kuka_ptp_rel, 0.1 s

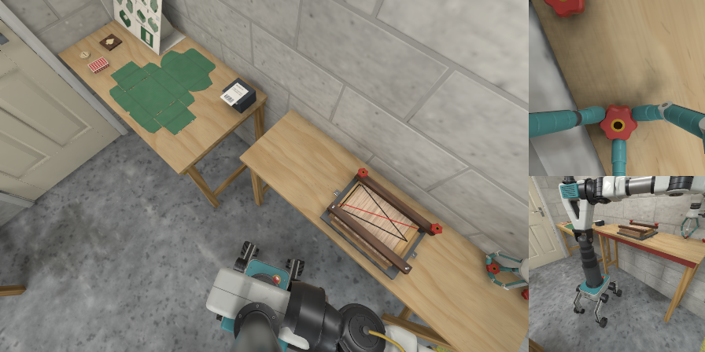R joints 75 97 -80 67 -83 75 44, 390 -753 844, 11 -5 -99, -28 96 -8, 30, tips 0 -20 197, 18 13 199, -18 13 198. Torso joints 289. Base. Head 20 69. Camera 103 6 1788, 34 13 -93, 34 -94 -1

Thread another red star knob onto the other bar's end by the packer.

GRIP(50.8)
SET_index({index_x -0.5, index_y -1.0, index_z -0.5})
